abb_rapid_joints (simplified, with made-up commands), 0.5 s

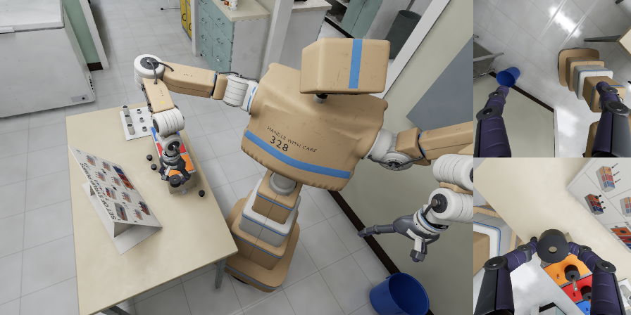R joints 117 63 -122 127 -77 5 -133, 294 -380 253, 0 0 -100, 24 -97 0, 38, tips 0 -27 146, 0 28 146. L joints -8 146 25 126 -54 46 -110, 287 332 443, 0 0 -100, 0 -100 0, 126, tips 0 74 146, 0 -74 147. Torso joints 592. Base. Camera 719 -4 1093, -60 -20 -78, -43 90 10
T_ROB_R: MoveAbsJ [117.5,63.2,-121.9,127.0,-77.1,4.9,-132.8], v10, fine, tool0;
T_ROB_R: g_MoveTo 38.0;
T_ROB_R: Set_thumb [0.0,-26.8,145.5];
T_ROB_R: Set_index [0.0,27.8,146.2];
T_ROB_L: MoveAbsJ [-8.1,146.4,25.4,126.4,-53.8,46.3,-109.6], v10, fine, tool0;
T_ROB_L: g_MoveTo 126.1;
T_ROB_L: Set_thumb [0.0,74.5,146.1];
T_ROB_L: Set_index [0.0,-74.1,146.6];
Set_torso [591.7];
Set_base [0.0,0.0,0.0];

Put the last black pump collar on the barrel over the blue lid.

T_ROB_R: MoveAbsJ [117.5,63.8,-122.0,126.8,-77.1,4.9,-133.4], v200, fine, tool0;
T_ROB_R: g_MoveTo 23.4;
T_ROB_R: Set_thumb [0.0,-4.6,137.8];
T_ROB_R: Set_index [0.0,-4.1,133.8];
T_ROB_L: MoveAbsJ [-8.0,146.6,25.8,126.6,-53.6,46.4,-109.0], v200, fine, tool0;
T_ROB_L: Set_thumb [0.0,74.5,146.0];
Set_base [-7.0,-40.6,-6.7];
